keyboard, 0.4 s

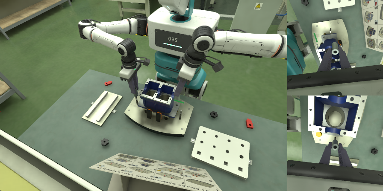R -101 615 589, 0 100 0, -43 0 -90, 23. L 108 514 470, -20 98 8, -43 -1 -90, 23. Base. Camera 796, -6 75 66, 100 8 0

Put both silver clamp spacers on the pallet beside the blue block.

R> d1 x23 L> d25 f79 w3 x23
